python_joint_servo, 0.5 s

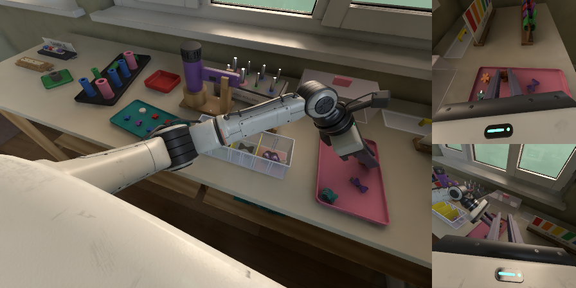R joints 88 101 -75 136 -91 34 11, 465 -273 229, 78 45 -43, 50 -87 0, 18. L joints 55 -3 -54 70 61 -58 156, 547 -212 28, 21 -75 -63, -96 -26 0, 20. Torso joints 212. Base. Head 25 52. Camera 138 32 424, 56 27 -78, 43 -90 0
right.servo_j([1.529, 1.756, -1.313, 2.378, -1.591, 0.592, 0.201])
right.gripper.move(0.018)
left.servo_j([0.967, -0.049, -0.942, 1.221, 1.069, -1.020, 2.730])
left.gripper.move(0.020)
torso.move(0.212)
base.move(0.000, 0.000, 0.000)
head.move(0.444, 0.902)

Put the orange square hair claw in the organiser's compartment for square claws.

left.servo_j([1.006, -0.050, -0.920, 1.254, 1.071, -1.073, 2.773])
left.gripper.move(0.014)
